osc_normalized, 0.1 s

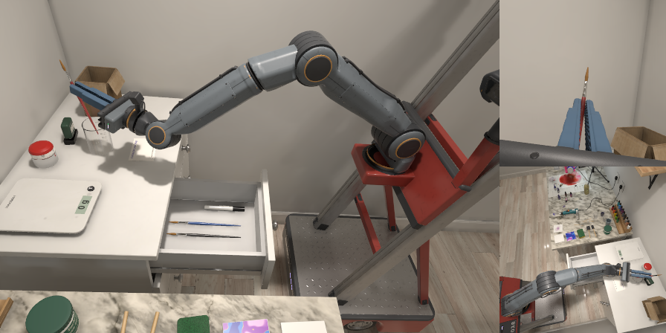R 1042 -3 349, 90 -39 20, -40 -92 0, 8. Camera 638 795 832, -9 -73 -68, -99 3 10

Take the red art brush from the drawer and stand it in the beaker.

[-0.007, 0.005, -0.072, 0.004, 0.013, 0.000, 1.00]
